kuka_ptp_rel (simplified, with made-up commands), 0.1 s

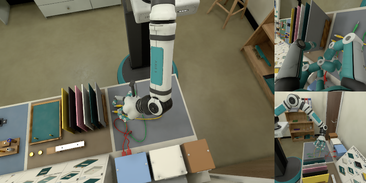R joints 11 52 88 -49 65 -21, 571 -269 170, -30 -64 -71, 62 43 -65, 37, tips 0 -31 147, 26 -8 108, 14 20 147, -14 20 147, 20 7 93. Torso joints 733. Base. Camera 839 -205 927, -40 4 -91, 19 98 -4

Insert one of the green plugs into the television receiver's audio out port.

PTP_REL {A1 0.61, A2 0.84, A3 -0.93, A4 2.96, A5 0.97, A6 0.69}
